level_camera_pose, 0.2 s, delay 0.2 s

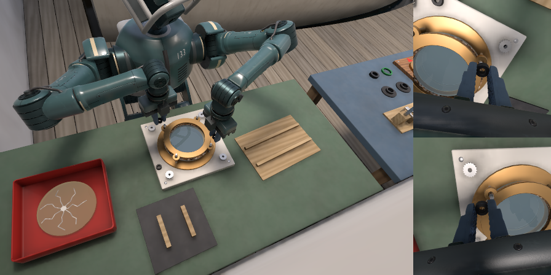R -85 674 492, -1 100 1, 82 0 57, 18. L 106 673 438, 0 100 0, 57 0 -82, 18. Base. Camera 1652, 10 84 53, 99 -11 0
R479669373499600501582500557018 L526668360500600500557500418018 B500500500

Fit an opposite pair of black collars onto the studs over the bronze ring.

R482669375500600501585499553010 L524669357500600499569500428010
